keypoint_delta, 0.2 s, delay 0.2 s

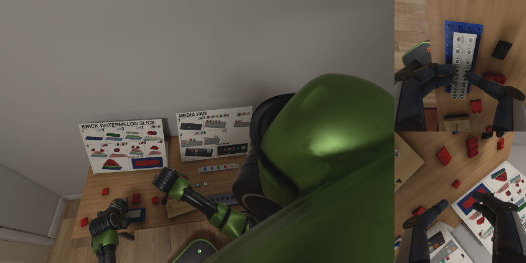R -165 826 327, -51 78 37, -80 -58 11, 44, tips 0 -31 145, 12 30 147, -12 30 147. L -337 922 205, -1 100 4, -12 -4 99, 21, tips 0 19 129, 12 -20 130, -12 -20 130. Base. Camera 1815, 0 79 61, 100 0 0

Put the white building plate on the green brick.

R500500500504502499497497500t500500500i500500500m500500500 L501507500501502484498500514t500496498i500503499m500503499 B500500500
